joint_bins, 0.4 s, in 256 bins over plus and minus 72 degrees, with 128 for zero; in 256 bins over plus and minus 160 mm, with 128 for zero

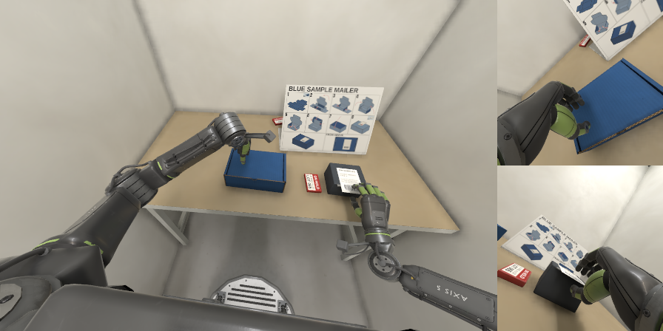R joints 14 72 -67 117 -72 -67 130, 447 -325 82, 86 -3 -51, 51 -2 86, 30, tips 15 25 124, 21 70 125, 5 69 125, -12 70 122, -27 71 109. L joints 57 23 -55 102 32 -93 53, 535 73 132, -3 0 -100, -100 5 3, 34, tips 15 -22 124, 21 -71 125, 4 -71 125, -13 -71 122, -28 -74 109. Torso joints 416. Base. Head 7 49. Camera 100 7 583, 65 8 -75, 12 -99 0

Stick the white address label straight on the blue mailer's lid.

130 126 129 125 129 131 128 80 128 128 128 128 128 128 128 128 128 128 128 128 128 128 128 136 127 130 110 132 137 118 59 128 124 128 128 133 128 128 133 128 128 133 128 128 133 128 129 128 128 128 128 128
